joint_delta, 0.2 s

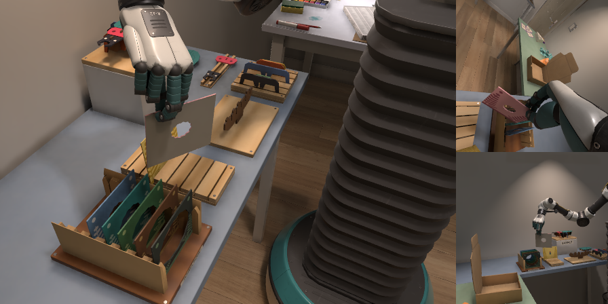R joints 26 40 97 68 -91 -53, 504 -363 229, 16 -7 -98, 47 88 1, 0, tips 15 40 123, 24 52 125, 6 53 124, -10 42 56, -22 41 51. Torso joints 444. Base. Camera 866 -88 540, -68 -32 -65, -46 89 4

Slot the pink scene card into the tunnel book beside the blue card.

R454494556376579696500t501514495i498493497m500495498r500499500l501499500 B500500500
